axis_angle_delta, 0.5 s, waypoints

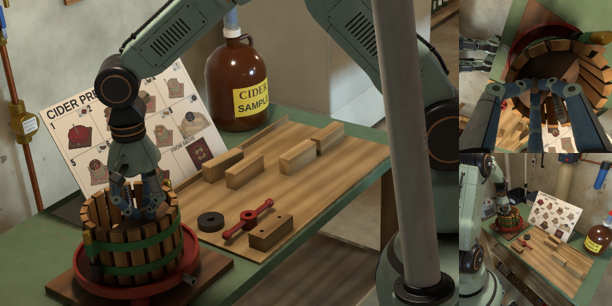R 400 298 173, -3 -1 -100, 100 -2 -3, 10, tips 0 -14 145, 11 6 144, -11 6 145. Base. Camera -475 1050 865, 58 -67 -46, -78 -62 -8

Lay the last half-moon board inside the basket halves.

position: 0.9 0.2 -3.9; rotation: -0.34 0.94 0.00 13.1; gripper: 0.1; thumb: 0.0 1.1 -0.5; index: -1.3 -0.7 -0.8; middle: 1.3 -1.0 -0.9
base: 0.0 0.0 0.0
